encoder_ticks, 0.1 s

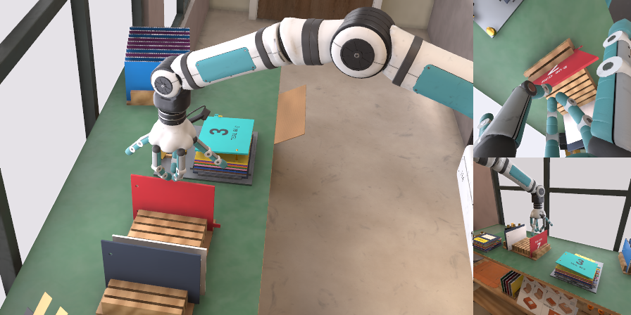R joints 11 68 51 0 60 -103, 761 -138 180, 0 0 -100, -4 100 0, 12, tips 0 -14 147, 111 -36 131, 8 11 146, -8 12 147, -113 -36 129. Torso joints 841. Base. Camera 462 920 1076, 11 -78 -61, -98 -19 6
2175,2827,2634,2047,2732,871,12,0,-14,147,111,-36,131,8,11,146,-8,12,147,-113,-36,129,841,0,0,2048

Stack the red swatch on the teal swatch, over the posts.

2175,2829,2629,2047,2733,871,12,0,-14,147,113,-36,129,8,12,147,-8,12,147,-113,-36,129,841,0,0,2048
